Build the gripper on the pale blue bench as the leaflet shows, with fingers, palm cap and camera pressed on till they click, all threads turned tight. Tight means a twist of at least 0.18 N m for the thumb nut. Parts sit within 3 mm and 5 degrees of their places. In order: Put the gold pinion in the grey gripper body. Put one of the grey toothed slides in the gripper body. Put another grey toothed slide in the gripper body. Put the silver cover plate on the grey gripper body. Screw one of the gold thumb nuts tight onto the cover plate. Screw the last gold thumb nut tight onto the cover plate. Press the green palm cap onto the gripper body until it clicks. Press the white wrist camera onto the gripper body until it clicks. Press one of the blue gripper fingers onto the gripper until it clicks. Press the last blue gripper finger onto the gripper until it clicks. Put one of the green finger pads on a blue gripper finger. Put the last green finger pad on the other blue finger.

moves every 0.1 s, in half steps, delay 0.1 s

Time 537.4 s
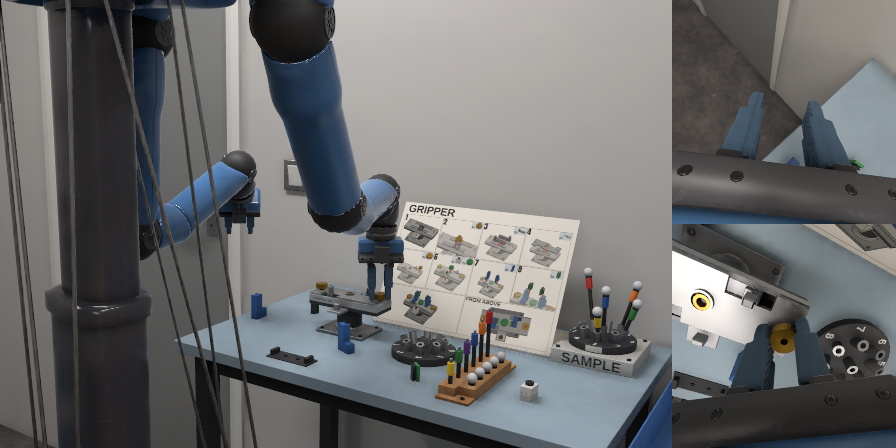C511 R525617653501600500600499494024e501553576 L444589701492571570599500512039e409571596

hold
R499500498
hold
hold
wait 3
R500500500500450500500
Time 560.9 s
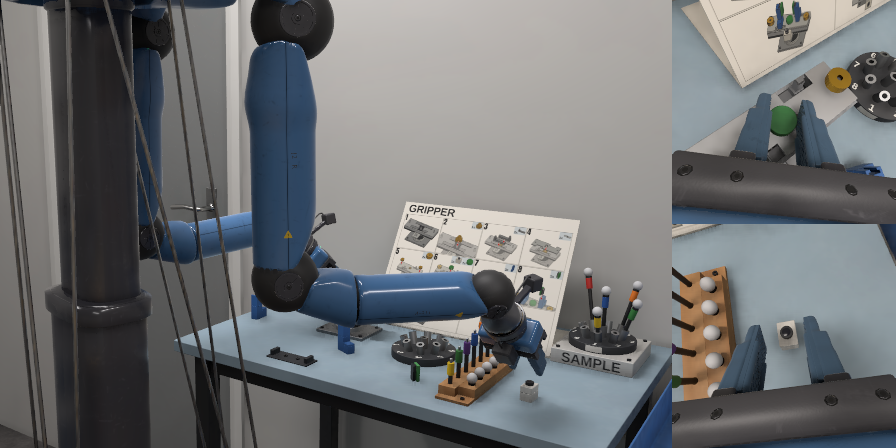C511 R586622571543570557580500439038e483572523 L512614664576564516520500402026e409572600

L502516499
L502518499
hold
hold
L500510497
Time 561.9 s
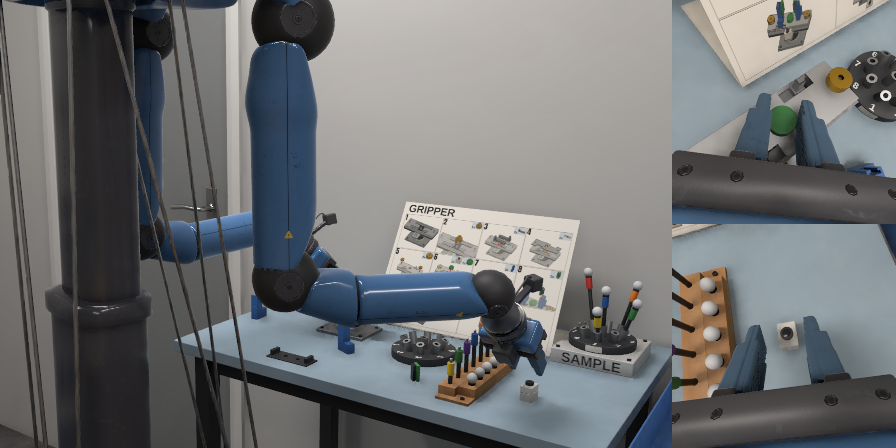C511 R586622571543570556580500439038e483572523 L512614664575565516520500402026e410572600

L502492499
L502496499500500497513
hold
hold
hold
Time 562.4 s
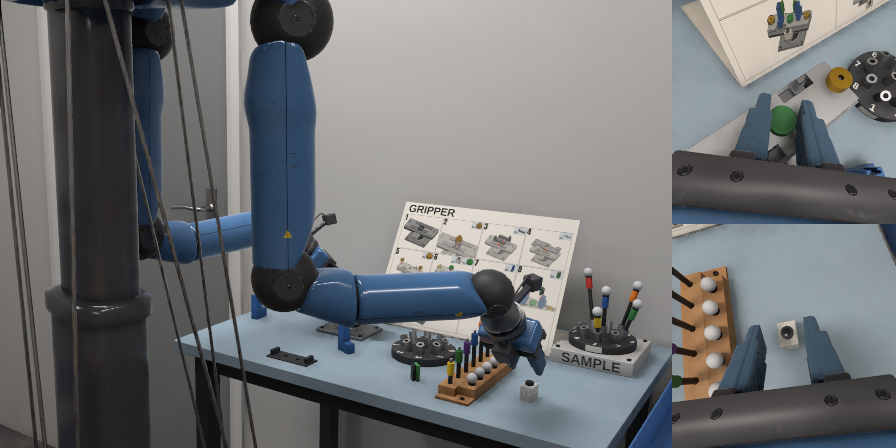C511 R586622571543570557580500439038e483572523 L512614664575564516520500402035e410572600

L499500498
hold
hold
hold
hold
R503512505 L490484497
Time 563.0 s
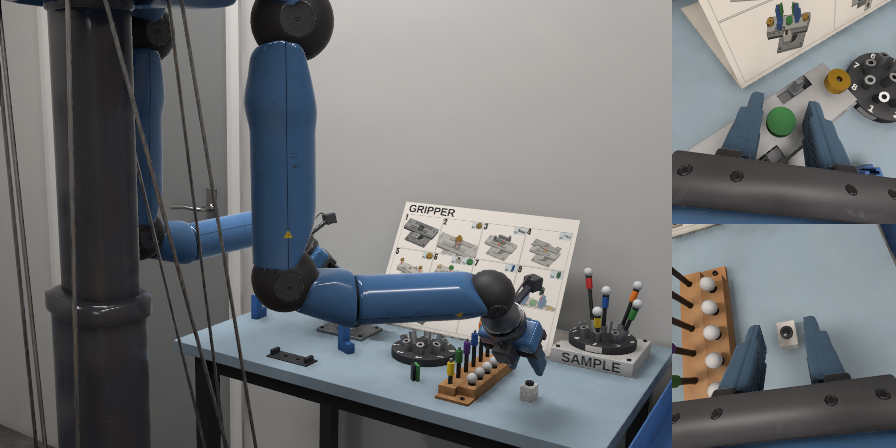C511 R586622571543570557580500439038e483572523 L512614664575564516520500402039e410572600

R508526511500498500500 L483464500498500501495
R510534515 L486444515498498501500
R512536513 L493432535500494503500
R511530512 L505440565500492503500
R507520510 L514456588500492503500
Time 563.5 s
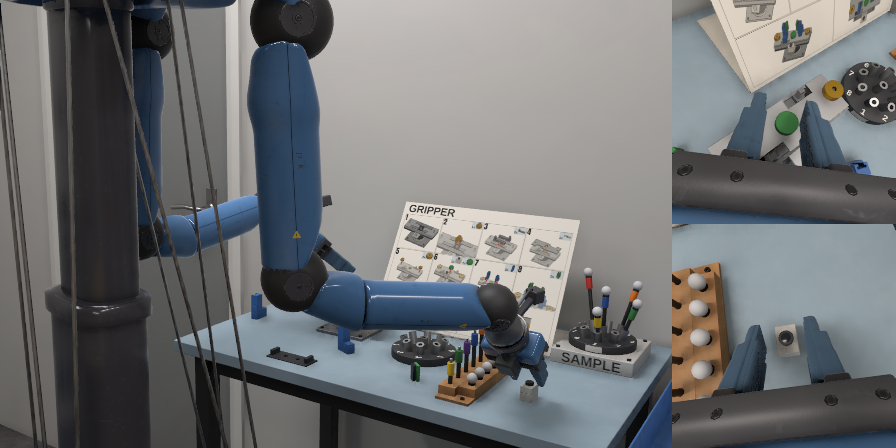C511 R588630574543570557580500440038e488572524 L509601669574565517523500403034e413572603

L516476587500492503500
R500502503498500501472 L515490573500494503500
L508504546
L504514522500498500500
L500510507
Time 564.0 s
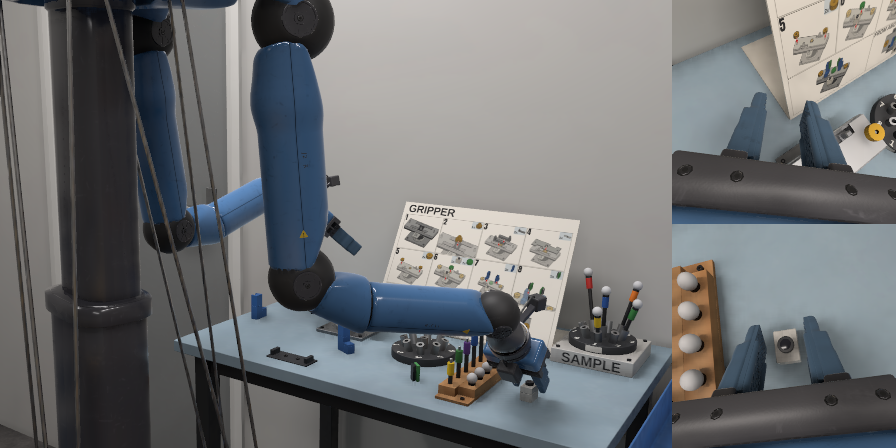C511 R589632575542571556580500440038e489572524 L513598688572566520528500404034e422571614

hold
hold
hold
L500502500
hold
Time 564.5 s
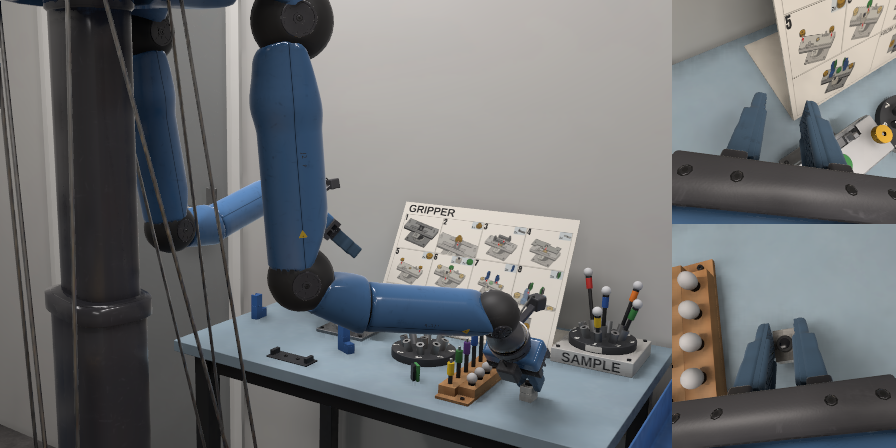C511 R589632575542571557580500440021e489572524 L513598688572566521528500404034e421571614

hold
hold
hold
R500478500502500496500
R500452503501498492500
R496426508501494484500
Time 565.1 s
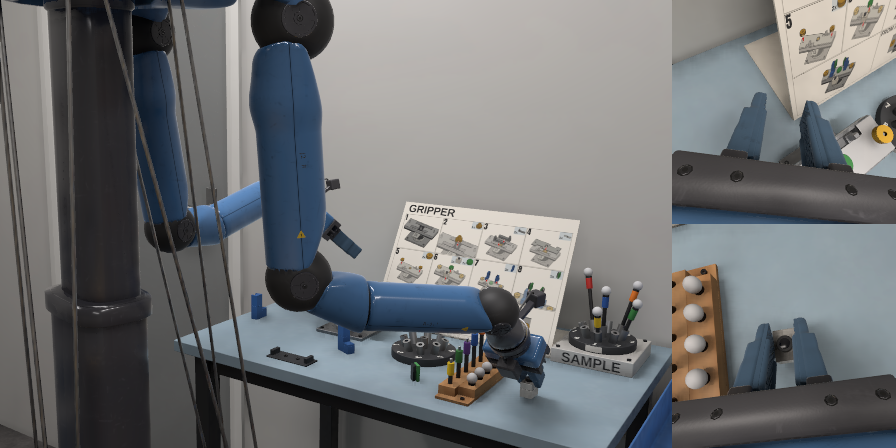C511 R589627575544569557580498441021e487572523 L513599688572566521528500404034e421571614

R489406515505490479500
R474396529505482477500
R460394544503474476500
R443406561502468479500
R429422573501464484500
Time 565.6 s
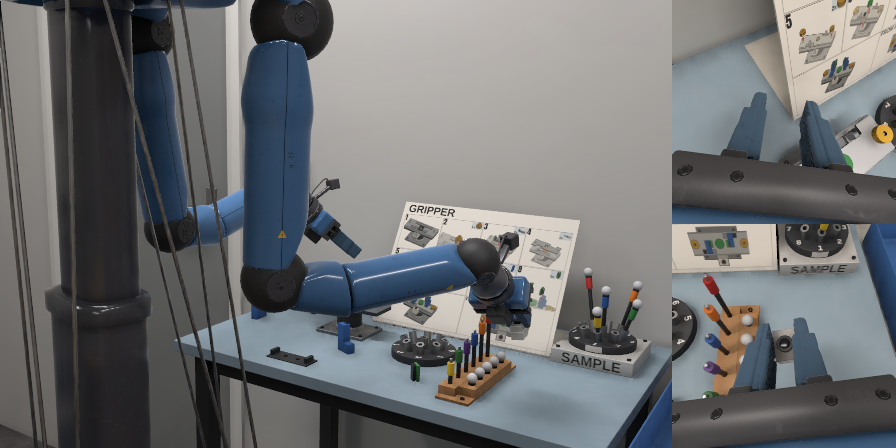C511 R580600584545558567588482457021e478572521 L512599688572566521528500404034e421571614

R419440583499458488500
R411454589497452490500
R405468590497450492500
R403480592498448494500
R403488592497446495500
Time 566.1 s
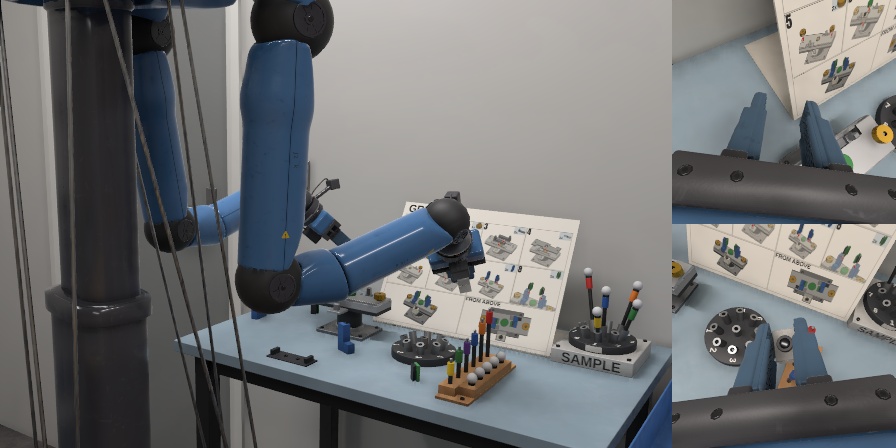C511 R555588608519557580596472498021e479572519 L513599688572566521528500404034e421571614

R401496588495446496500
R399498589494446499500
R399502589494446499500
R400506587494448499500
R401510586493448500500
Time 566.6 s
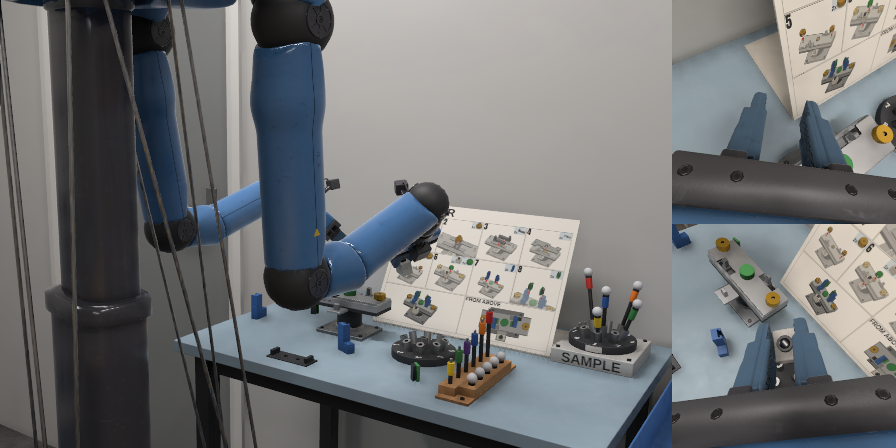C511 R528589632480561576584471545021e489572528 L513599688572566521528500404034e421571614

R402518583490450503500
R406530578487452507500
R416546568483458510500
R428560557477466512500
R450564536475476513500
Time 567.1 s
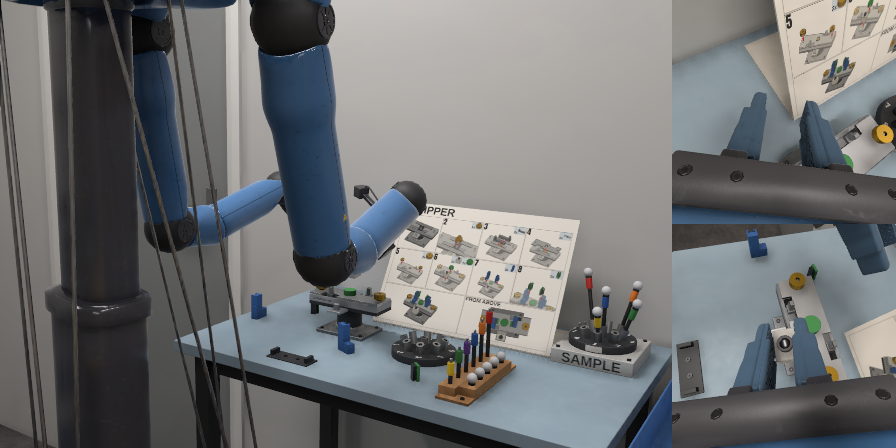C511 R504599651449568552560485579021e498567550 L513599688572566521528500404034e421571614

R473560517477486512500
R488548504483494507500
R497534500491498504500
R499518498
hold
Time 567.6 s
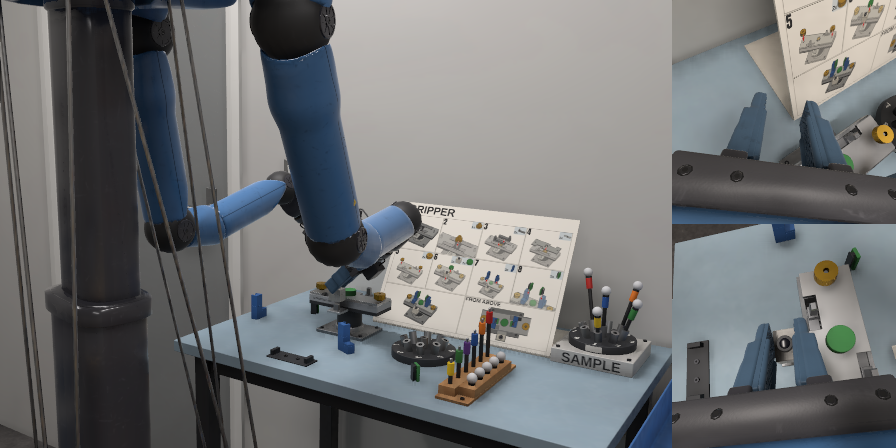C511 R500611653441571539555500584021e501563558 L513599688572566521528500404034e421571614

hold
hold
R500502500
R500504500
R501506502
R500506500
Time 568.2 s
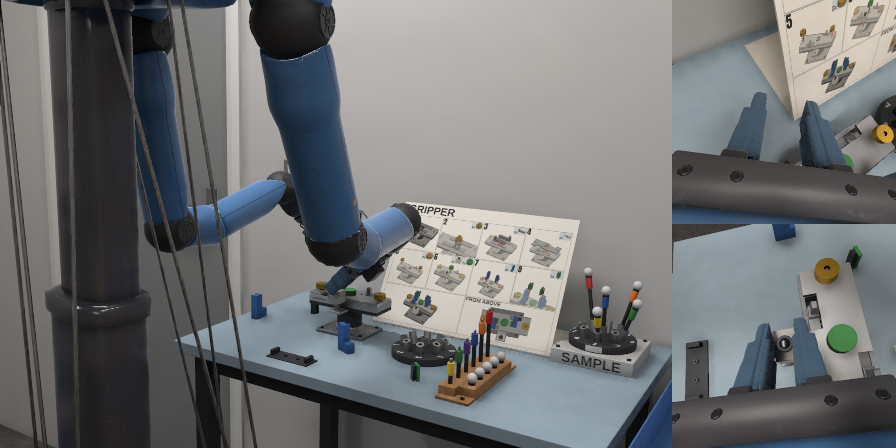C511 R500612653441571539555500584021e501563558 L513599688572566521528500404034e421571614

R500508500
R500508500
R500504500
hold
hold
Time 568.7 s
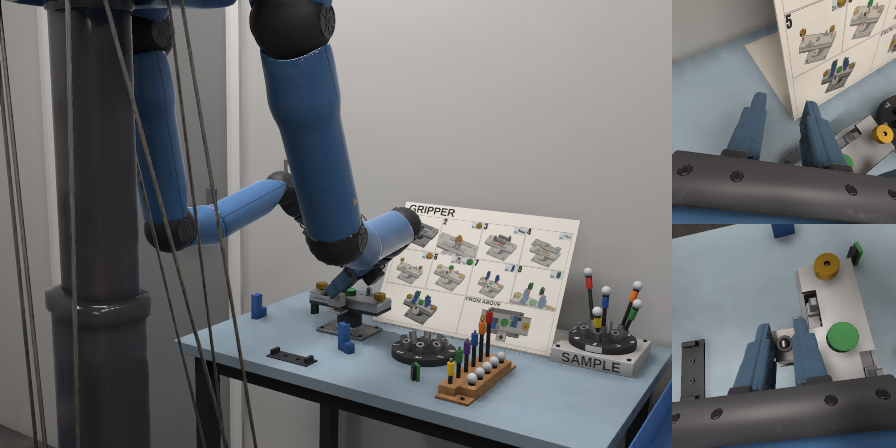C511 R500614654441571539555500584021e501563559 L513599688572566521528500404034e421571614

R500504500
R500508500
R500510500
R500512500
R500512500
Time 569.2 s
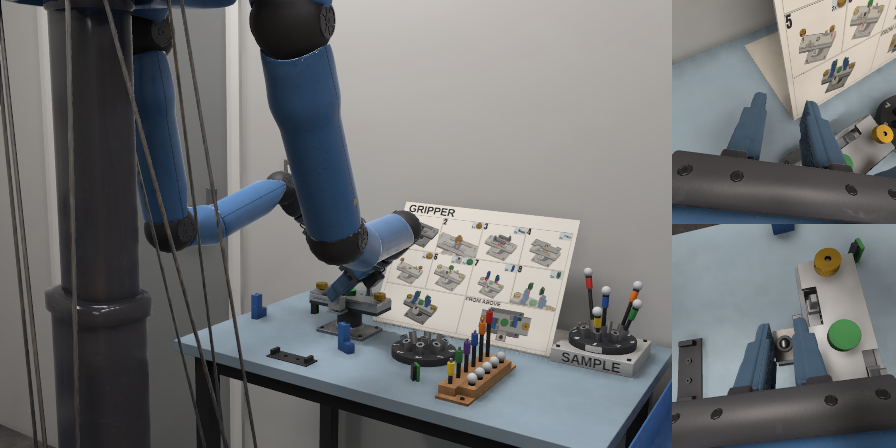C511 R500616654441571539555500584021e502563559 L513599688572566521528500404034e421571614

R500514500
R500520500
R500524500
R500524500
R500522500
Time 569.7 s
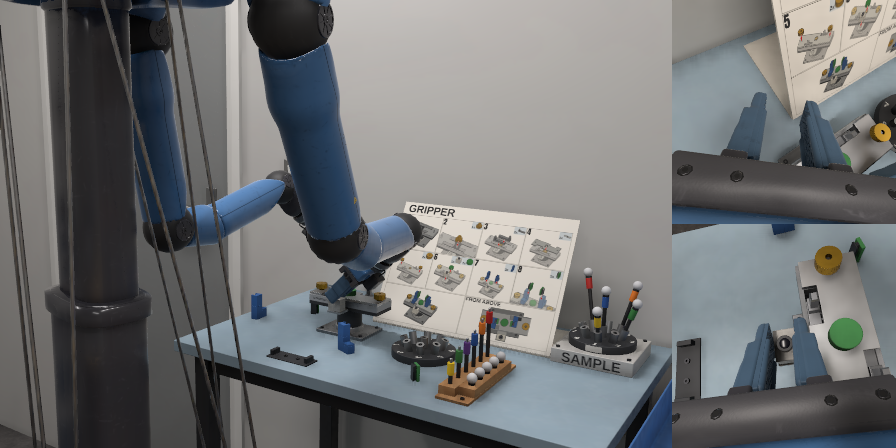C511 R500616653440570539555499584021e502562560 L512598687572566521528500404034e421571614

R500514500
R500504500
R500496500
R500490500
hold
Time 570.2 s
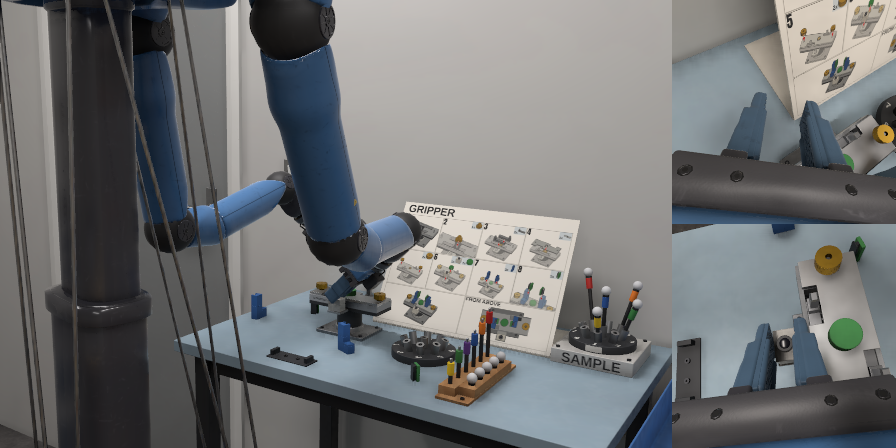C511 R500616653441571539555500584021e501563558 L513599688572566521528499404034e421571614

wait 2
L499498498
hold
R500494500
R500496500500500500510
R500498500500500500508
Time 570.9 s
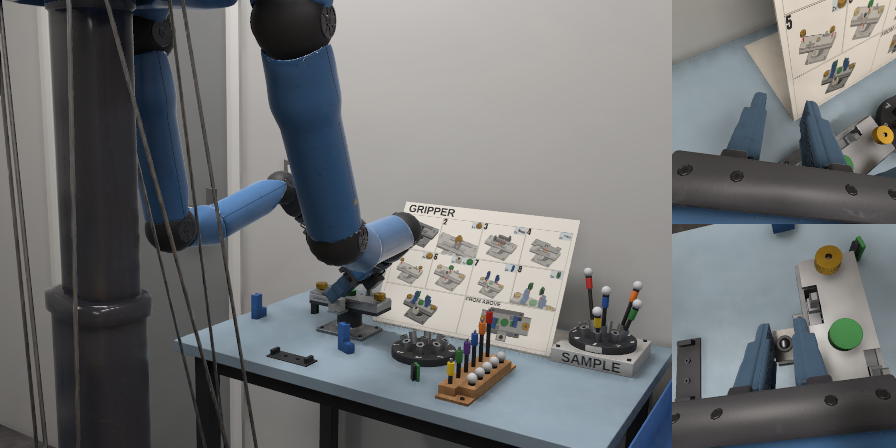C511 R500616653441571539555500584021e502563559 L513599688572566521528500404034e422571614

hold
hold
hold
hold
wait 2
R500500497
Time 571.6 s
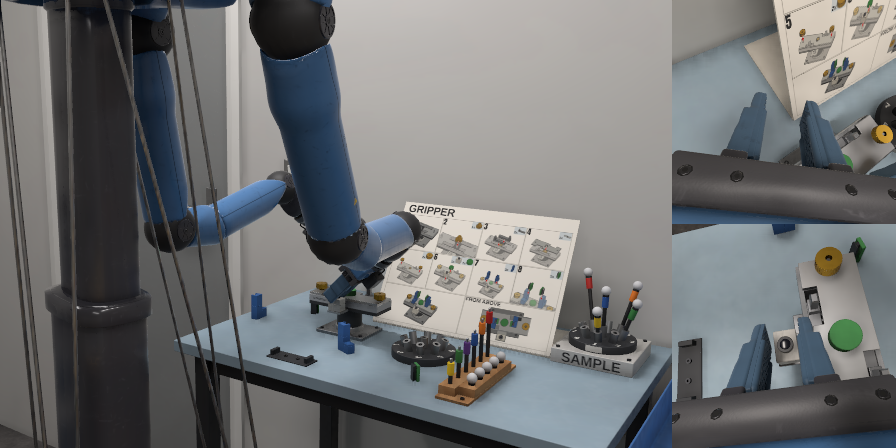C511 R500616654441571539555500584028e502563559 L513599688572566521528500404034e421571614

hold
R499502498
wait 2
R509482491
R519464479500502500506
R528460453500506500500
